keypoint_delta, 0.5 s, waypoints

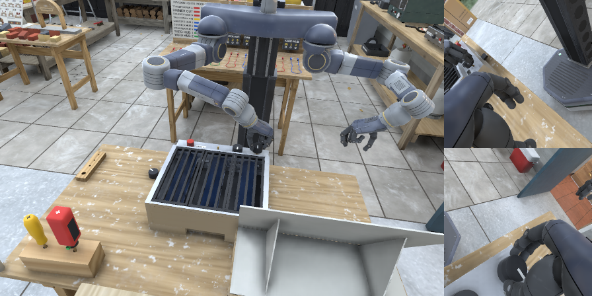R 158 621 834, 0 100 1, 94 0 35, 31, tips 14 24 124, 23 69 125, 6 70 125, -10 43 56, -22 41 51. L 512 588 813, 0 100 0, 88 0 -48, 52, tips 15 -13 124, 24 -81 125, 6 -80 125, -10 -40 66, -21 -39 60. Base. Camera 761, 2 61 79, 100 -4 0

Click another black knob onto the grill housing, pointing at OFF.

R500512500514500505486500495t505537486i498481494m499483493r500500500l500500501 L500500500t500501500i500500500m500500500r500499499l500500500 B500500500
